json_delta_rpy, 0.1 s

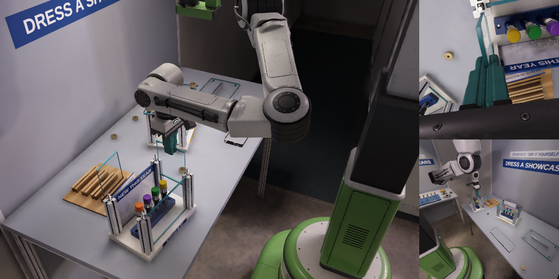R 480 259 232, 0 0 -100, 14 99 0, 3. Base. Camera 37 965 906, 32 -72 -61, -91 -42 1

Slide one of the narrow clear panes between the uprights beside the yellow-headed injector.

{"arm": {"position": {"x": -0.1, "y": 0.0, "z": -16.2}, "grip": 0.00}}
